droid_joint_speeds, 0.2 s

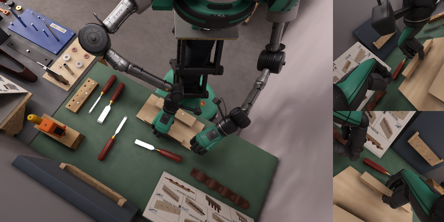R joints 75 49 -104 114 30 -80 109, 451 -187 871, 0 -1 -100, 87 -49 0, 19, tips 15 26 124, 21 61 126, 4 60 126, -12 60 122, -27 56 109. L joints 31 13 -39 87 53 -49 -29, 518 -70 910, 17 -30 -94, -47 81 -34, 0, tips 13 -50 121, 22 -49 125, 3 -49 124, -13 -51 122, -28 -53 110. Torso joints 336. Base. Camera 658 -215 1732, -33 4 -94, 1 100 4

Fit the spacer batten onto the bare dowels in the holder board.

[0.00, 0.00, 0.00, 0.00, 0.00, 0.00, 0.00, 0.95, 0.005, -0.001, 0.000, 0.000, 0.000, 0.000, 0.000, 0.000, 0.000, 0.000, 0.000, 0.000, 0.000, 0.000, 0.000, 0.01, 0.00, 0.00, -0.01, 0.00, 0.00, 0.00, 1.00, 0.000, 0.000, 0.000, 0.000, 0.000, 0.000, 0.000, 0.000, 0.000, 0.000, 0.000, 0.000, 0.000, 0.000, 0.000, 0.000, 0.000, 0.000, 0.00]
